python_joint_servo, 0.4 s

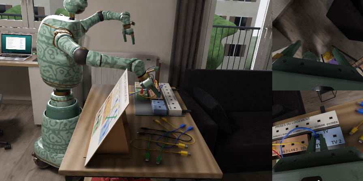R joints 88 63 -87 74 89 -48 29, 669 -474 87, 65 1 -76, 1 -100 -1, 14. L joints 138 59 -116 109 -120 107 -134, 503 344 237, 20 15 -97, 57 -82 -1, 110. Torso joints 268. Base. Camera 477 -1718 582, 5 93 -36, 100 -3 6
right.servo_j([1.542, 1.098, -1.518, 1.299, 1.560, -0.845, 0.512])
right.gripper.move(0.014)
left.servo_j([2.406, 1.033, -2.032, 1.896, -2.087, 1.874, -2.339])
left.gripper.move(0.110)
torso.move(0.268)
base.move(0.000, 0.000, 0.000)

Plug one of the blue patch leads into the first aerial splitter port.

right.servo_j([1.521, 1.102, -1.522, 1.310, 1.513, -0.807, 0.532])
right.gripper.move(0.000)
